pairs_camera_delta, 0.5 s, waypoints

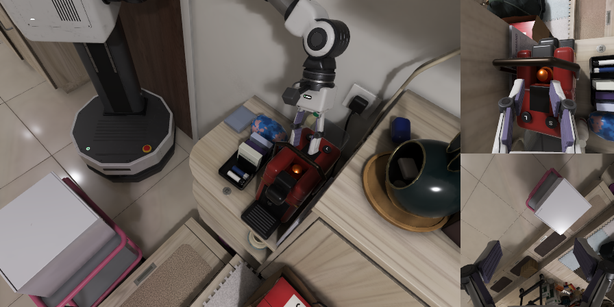R -772 -165 474, -7 51 86, 100 0 8, 96. L 167 -23 625, -7 90 44, -68 -36 63, 36. Camera 794, 6 -51 -86

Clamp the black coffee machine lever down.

R: position x=+0 y=+0 z=+0 rotation rx=-0.1 ry=+0.1 rz=+0.0 | L: position x=-5 y=-22 z=-29 rotation rx=+6.8 ry=+33.7 rz=+5.1
